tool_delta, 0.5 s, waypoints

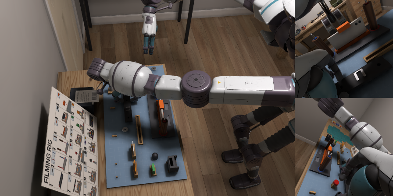R 25 982 1066, -4 98 -21, -16 -21 -96, 32, tips 21 31 154, 33 84 155, 9 84 154. L -86 1144 853, 0 100 0, -99 0 -12, 16, tips 24 -33 133, 26 -83 135, 9 -55 79. Base. Camera 1167, 1 79 61, 100 -1 0

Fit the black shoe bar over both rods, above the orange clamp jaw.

R500500500500500500501t500499500m500499500 L517471432500500435485t501488496i502512495m500500501 B500500500
